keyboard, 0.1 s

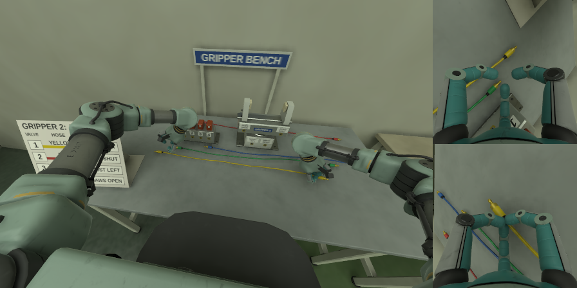R 461 588 349, 56 82 -11, -80 57 16, 1, tips 0 -8 130, 9 3 133, -8 2 133. L -253 552 513, -57 82 10, -81 -57 14, 26, tips 0 21 132, 18 -11 132, -18 -11 133. Base. Camera 625, 0 73 69, 100 0 0

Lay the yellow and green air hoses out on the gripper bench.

R> x1 L> a11 f11 w1
